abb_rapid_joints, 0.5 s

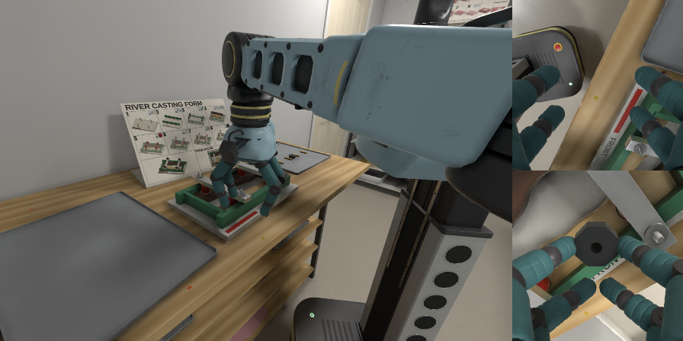R joints 95 32 -94 112 94 -88 -117, 400 -62 128, -1 -1 -100, -96 -29 1, 26, tips 19 -22 131, 19 21 131, -19 9 127, -19 -9 127. L joints 97 67 -87 124 -83 96 45, 394 238 171, 0 0 -100, 98 -22 0, 56, tips 19 36 131, 19 -36 131, -19 -36 131, -19 36 131. Torso joints 704. Base. Camera 351 587 376, 8 -92 -39, -99 -10 4
T_ROB_R: MoveAbsJ [94.8,31.6,-93.6,111.7,93.8,-87.9,-116.8], vmax, fine, tool0;
T_ROB_R: g_MoveTo 26.5;
T_ROB_R: Set_thumb [18.5,-22.0,131.0];
T_ROB_R: Set_index [18.6,20.7,130.6];
T_ROB_R: Set_middle [-18.6,9.1,127.5];
T_ROB_R: Set_ring [-18.6,-9.0,127.4];
T_ROB_L: MoveAbsJ [96.6,66.6,-87.3,123.5,-83.1,95.8,44.7], vmax, fine, tool0;
T_ROB_L: g_MoveTo 55.5;
T_ROB_L: Set_thumb [18.5,35.5,130.7];
T_ROB_L: Set_index [18.6,-36.2,130.7];
T_ROB_L: Set_middle [-18.6,-36.0,130.8];
T_ROB_L: Set_ring [-18.6,35.6,130.8];
Set_torso [703.8];
Set_base [0.0,0.0,0.0];

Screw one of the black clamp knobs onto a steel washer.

T_ROB_R: MoveAbsJ [93.9,5.7,-93.2,88.2,93.8,-87.1,-147.0], vmax, fine, tool0;
T_ROB_R: g_MoveTo 12.0;
T_ROB_R: Set_thumb [18.5,-17.0,130.0];
T_ROB_R: Set_index [18.6,11.9,128.7];
T_ROB_R: Set_middle [-18.6,13.2,129.2];
T_ROB_R: Set_ring [-18.6,-13.1,129.2];
T_ROB_L: MoveAbsJ [97.6,66.6,-88.5,123.7,-82.9,95.3,44.7], vmax, fine, tool0;
T_ROB_L: g_MoveTo 56.2;
T_ROB_L: Set_index [18.6,-36.5,130.7];
T_ROB_L: Set_middle [-18.6,-36.3,130.9];
T_ROB_L: Set_ring [-18.6,35.9,130.8];
Set_torso [704.8];
Set_base [0.1,-0.1,0.0];
